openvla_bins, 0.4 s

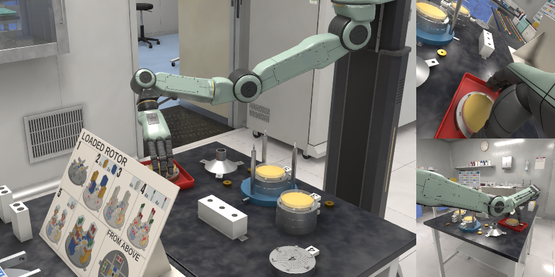R -141 72 1632, 5 92 40, 28 37 -89, 115, tips 19 -13 147, 28 125 149, 5 126 150, -16 126 146. Base. Camera 749, 0 -92 -38

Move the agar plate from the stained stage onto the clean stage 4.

127 108 119 128 174 154 255 128 128 128 128 128 128 128 128 127 128 128 128 128 128 128
